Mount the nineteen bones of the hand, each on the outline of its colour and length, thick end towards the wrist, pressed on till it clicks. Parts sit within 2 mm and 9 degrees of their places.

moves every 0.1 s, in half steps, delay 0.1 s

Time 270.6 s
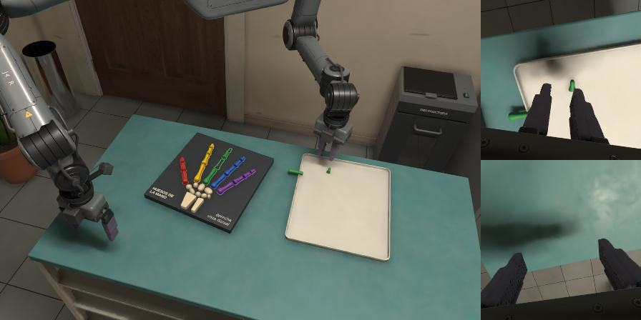C545 R416703387500600500594500467094e381584429 L573711457499600500584501445027e556658546

L510524497501488498500
L503518499
L500508500
L500502500498500499500
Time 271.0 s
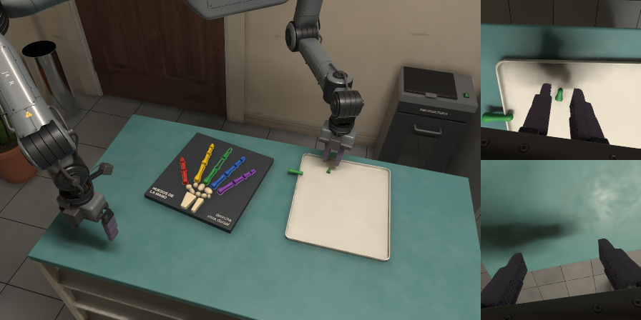C545 R416703387500600500594500467094e381584429 L576715456500600501590501457027e558658545

hold
hold
hold
hold
hold
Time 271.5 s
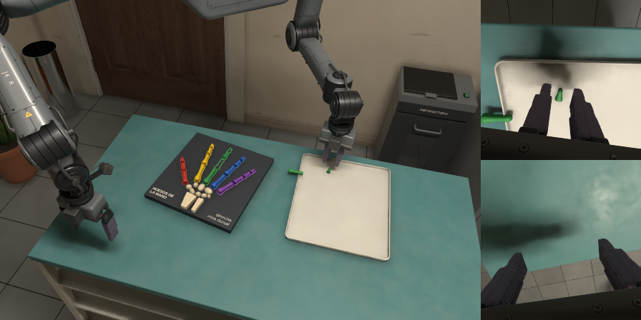C545 R416703387500600500594500467094e381584429 L576716456500600500590500457027e558658545

hold
L500510500500498500500
L500520500
L500524500500498500500
L498526499
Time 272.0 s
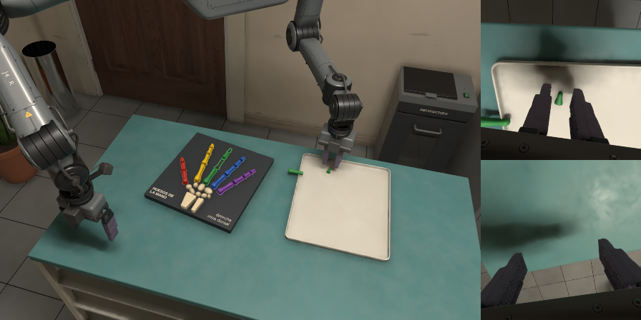C545 R416703387500600500594500467094e381584429 L576719456500600500591500458027e558658545

L498520499500498500500
L501514498
hold
hold
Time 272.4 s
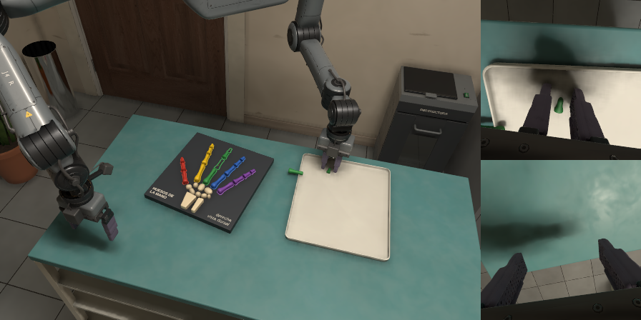C545 R416703387500600500594500467094e381584429 L576723456500600500591500459027e559658545

L500500500500500500473
hold
hold
hold
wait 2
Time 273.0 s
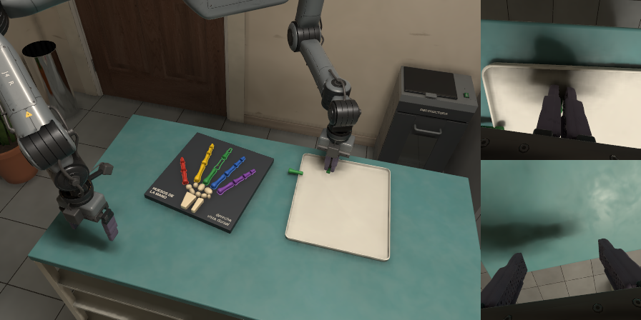C545 R416703387500600500594500467094e381584429 L576723456500600500591500459008e559658545

hold
hold
L500492500
L500482500
L499470502
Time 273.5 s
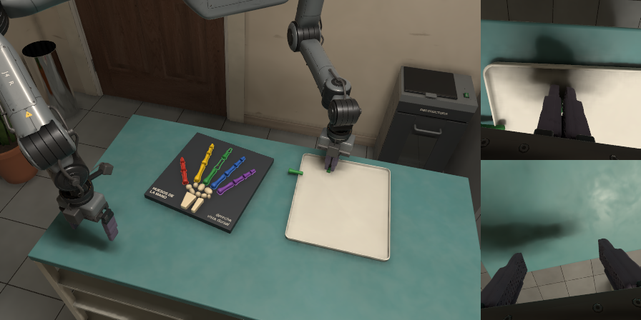C545 R416703387500600500594500467094e381584429 L576721456500600500591500459008e559658545

L496460501
L484456503
L468458506
L443470512502502501500
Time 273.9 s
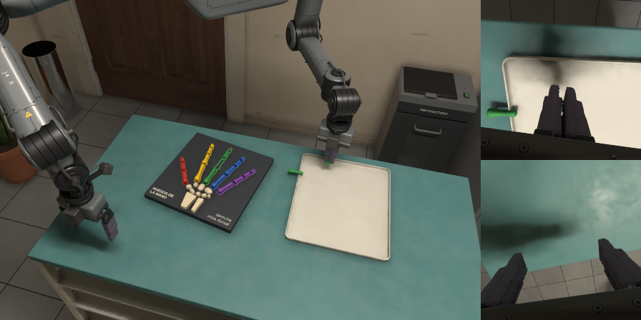C545 R416703387500600500594500467094e381584429 L573712457500600500591500460008e558658546

L416480517
L393490522500502500500
L381498526
L376500527499502502500
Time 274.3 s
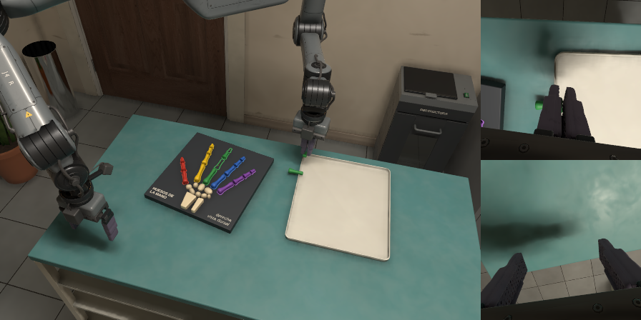C545 R416703387500600500594500467094e381584429 L553709461501600500591500458008e563657550

L376500529
L374502533499504502500
L376502535
L380500535501502503500
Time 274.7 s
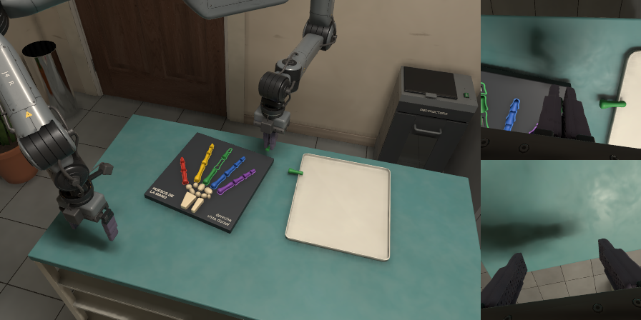C545 R416703387500600500594500467094e381584429 L526709468501600500590499456008e572657547

L388502531501502503500
L406508527
L431514521
L460518512
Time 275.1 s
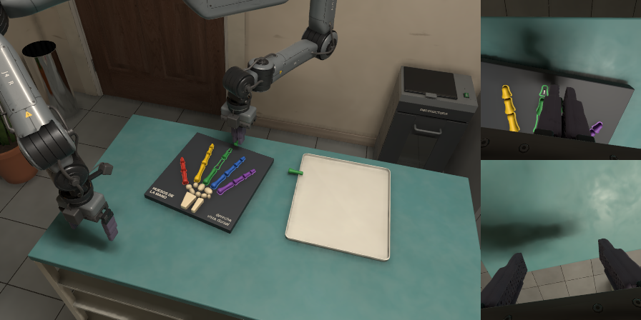C545 R416703387500600500594500467094e381584429 L503710475500600500589500455008e571659537

L482520504
L494514500
L498506499
hold
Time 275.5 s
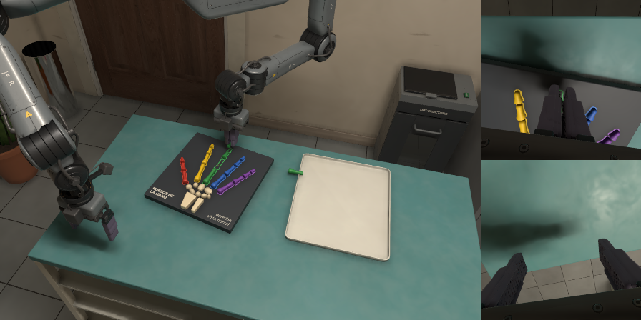C545 R416703387500600500594500467094e381584429 L500714476500600500589501455008e569659534

hold
L500506500500502500500
L500512500
L502514501
L502514501
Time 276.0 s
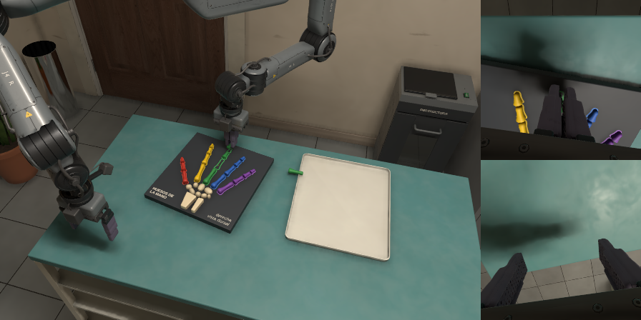C545 R416703387500600500594500467094e381584429 L499715476499600500589501455008e569659534

L500512500
L500510500
L500508500
L501506503
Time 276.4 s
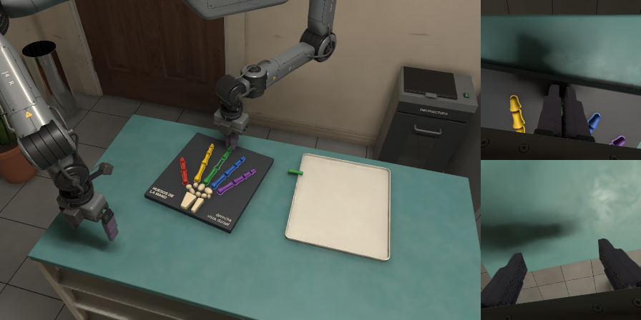C545 R416703387500600500594500467094e381584429 L500718476499600500589501455008e569659534

hold
hold
L501508503
L502512505
L504516506
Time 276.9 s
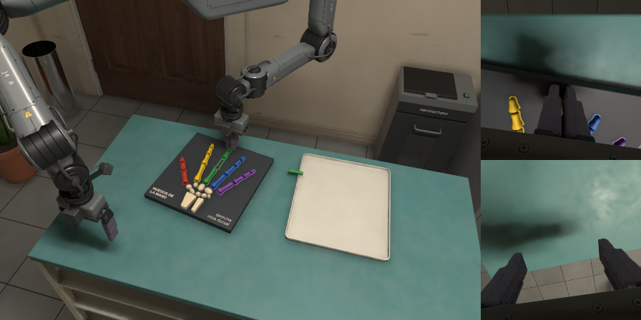C545 R416703387500600500594500467094e381584429 L500718476499600500589501455008e569659534

L506518506
L506518506
hold
L502512505
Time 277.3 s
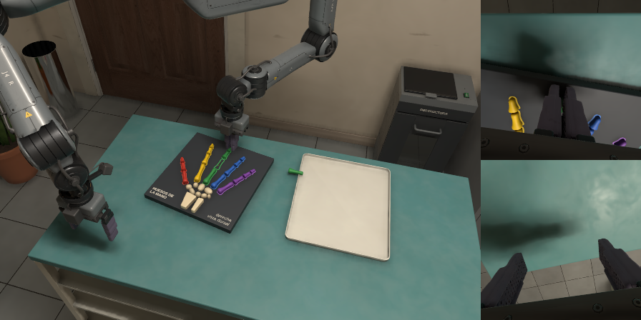C545 R416703387500600500594500467094e381584429 L500718476498600499589501455008e570659534

L501504503503500497510
L499502502503500499508
hold
hold
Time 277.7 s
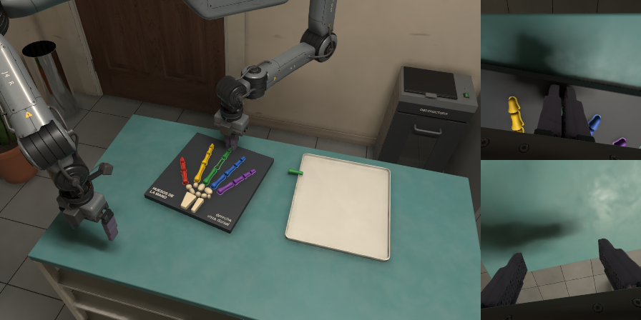C545 R416703387500600500594500467094e381584429 L500718476499600500589501455008e570659534

hold
hold
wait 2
L500494500501500498500
L500484500
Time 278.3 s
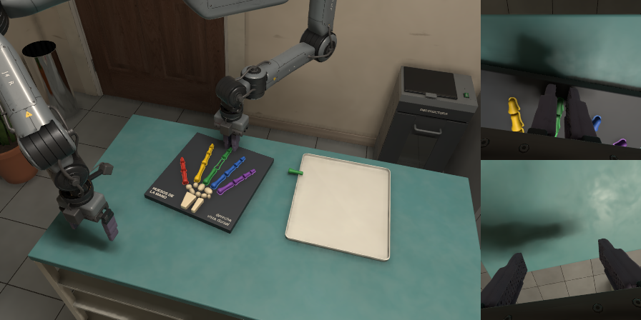C545 R416703387500600500594500467094e381584429 L500719476499600500589501455016e569659534

L501472498
L503466499500498500507
L510466495500490500500
L518472489500480500500
